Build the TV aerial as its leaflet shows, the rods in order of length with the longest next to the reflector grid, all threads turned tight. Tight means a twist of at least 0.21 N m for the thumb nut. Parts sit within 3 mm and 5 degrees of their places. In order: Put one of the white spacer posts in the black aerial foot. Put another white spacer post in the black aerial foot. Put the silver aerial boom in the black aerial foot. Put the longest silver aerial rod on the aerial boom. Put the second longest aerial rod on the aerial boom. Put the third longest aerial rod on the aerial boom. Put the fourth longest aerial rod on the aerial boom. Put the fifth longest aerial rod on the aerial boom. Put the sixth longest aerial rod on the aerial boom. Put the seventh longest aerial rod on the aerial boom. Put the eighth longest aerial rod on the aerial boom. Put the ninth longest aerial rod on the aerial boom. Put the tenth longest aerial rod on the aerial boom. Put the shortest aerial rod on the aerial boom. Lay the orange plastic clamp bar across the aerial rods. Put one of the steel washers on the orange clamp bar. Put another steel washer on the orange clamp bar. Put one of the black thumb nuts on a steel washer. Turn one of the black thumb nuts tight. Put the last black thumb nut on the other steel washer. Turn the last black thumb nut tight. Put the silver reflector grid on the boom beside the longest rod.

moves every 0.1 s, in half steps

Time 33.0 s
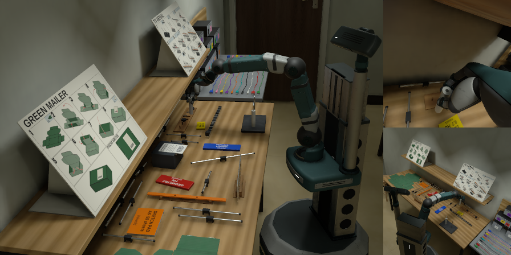C526 R482706749467591473437500577012t515533624i522559626m504560625e602657710

B500500509
B500500524
R499500498 B500500542
B500500557
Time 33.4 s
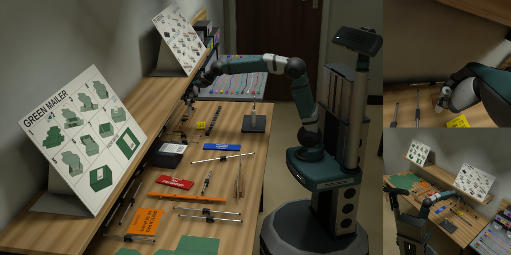C526 R479706739469591471432500573012t515533624i522559626m504560625e602657708

R501500497 B500500566
B500500571
B500500571
B500500566
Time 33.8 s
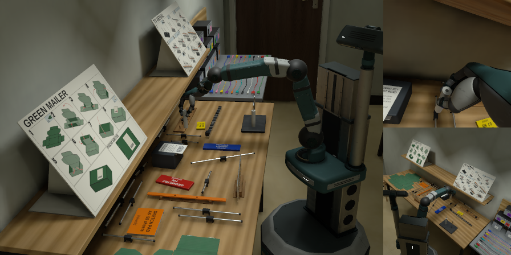C526 R476706707475591466419500559012t515533624i522559626m504560625e602657701

B500500555
B500500541
B500500523
R499500503 B498500508
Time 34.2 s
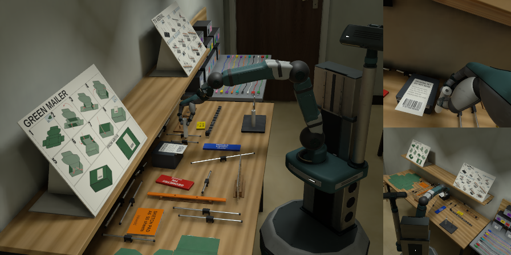C526 R477706687480591463412500548012t515533624i522559626m504560625e603657697

B490500500
B478500499
B465500499
B453500499
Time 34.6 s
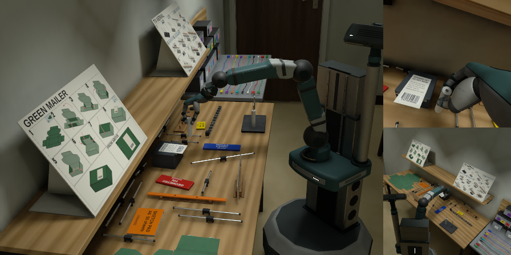C526 R483706692480591463412500548012t515533624i522559626m504560625e610657701

R501498502 B444500499
B438500500
B434500500
B432500500
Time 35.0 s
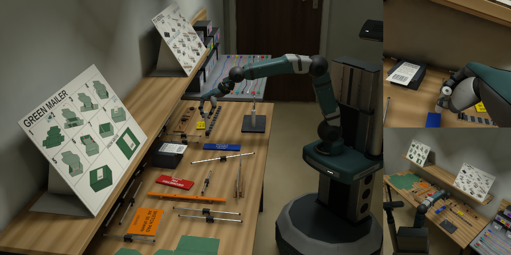C526 R504706705480591463412500548012t515533624i522559626m504560625e630657714

B433500500
B437500500
B443500500
B451500500
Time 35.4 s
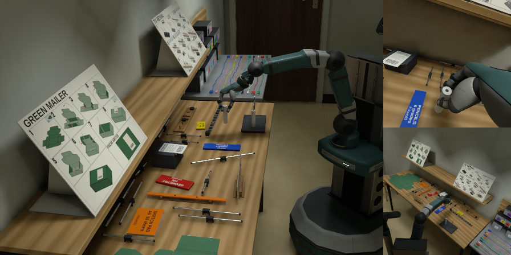C526 R526706720479591463412500548012t515533624i522559626m504560625e652657729

B462500500
B474500500
B487500500
Rt503514496i498490497
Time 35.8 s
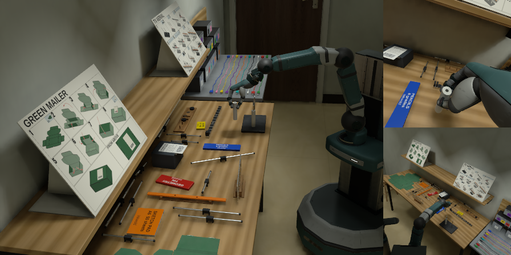C526 R537706726479591463412500548012t515533624i522559626m504560625e662657735

hold
hold
hold
R514486522500504500500
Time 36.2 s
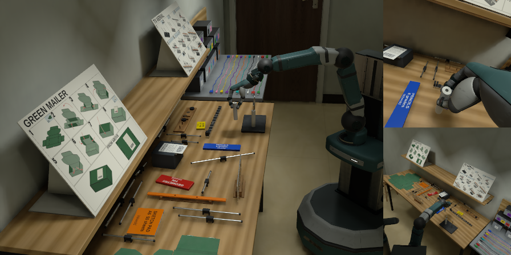C526 R536706726480591463412500548012t515533624i520559626m504560625e662657735

R531472547500510500500
R551454572501514502500
R561448587501518502500
R568442599501522502500t502515495i500488496
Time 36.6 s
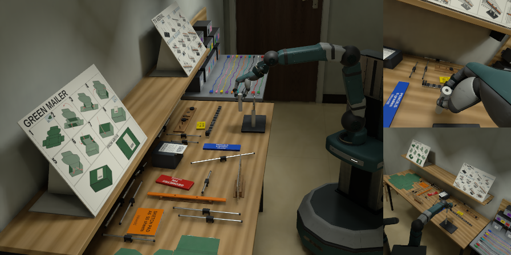C526 R545698739475590465417499556012t515533624i520559626m504560625e672655736

R569442603501524502500t502517494i500487495m501494498
R568446601501524502500t502519494i499486495
R566456598503522501500
R558476586503520501500i499487495m500493497
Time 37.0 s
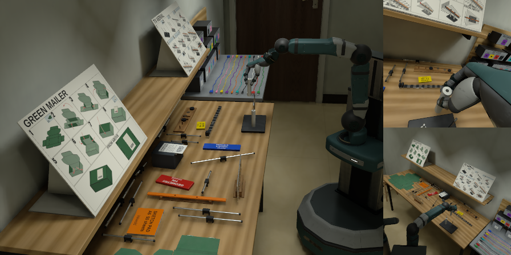C526 R558687758468590470427497569011t515533624i521559626m505560625e683654735

R545496571502518499500
R527518544
R512530521t503516495i499489496m500494498
R503524508t503513496i499491497m500495498
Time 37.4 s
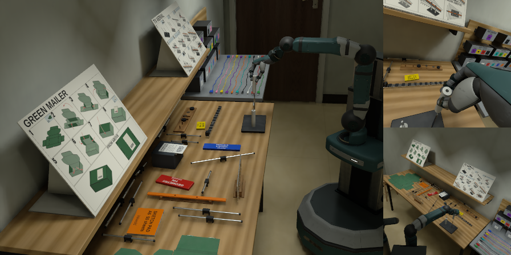C526 R564690768466590473433497574011t515533625i521558626m504560625e687654734

hold
hold
hold
hold
hold
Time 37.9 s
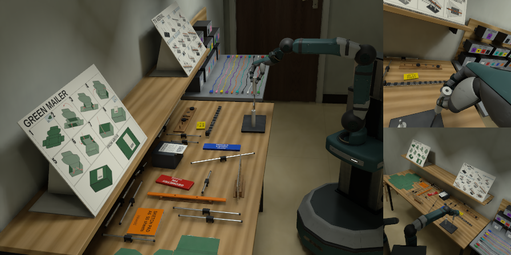C526 R565691768467590474433497574011t516533625i521559626m504560625e687654734

R500502500502498499500
R500506500503496498500
R500506500
R500506500
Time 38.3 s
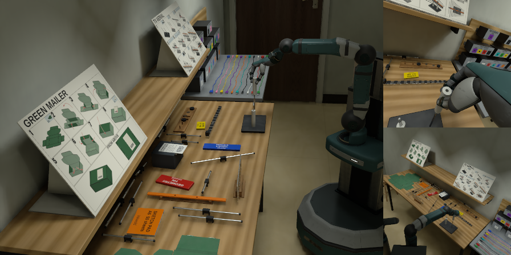C526 R565692768468591474432497573011t516533625i521559626m504560625e687654734

R500506500
R500508500
R500510500
R500512500
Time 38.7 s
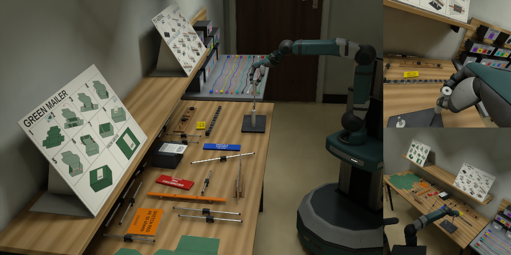C526 R565694768468591474432497573011t516533625i521559626m504560625e687654734

Rt501513496
hold
hold
R500508500
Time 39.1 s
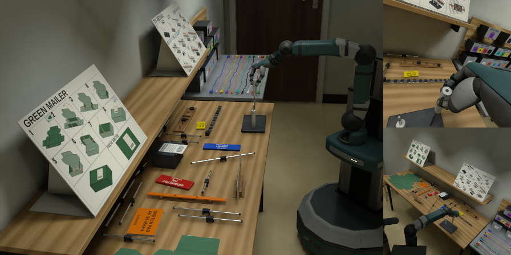C526 R565695768468591474432497573011t515533625i521559626m504560625e687654734

R500516500
R501516502
R502510503
R502504499
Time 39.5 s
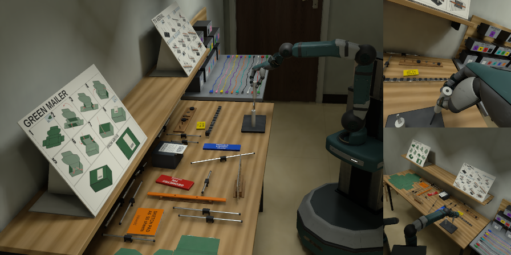C526 R565697769468591474432497573011t515533625i521559626m504560625e687654734

R498502494500498500500
R497502499
R497502507500502500500
R498502504500500500500
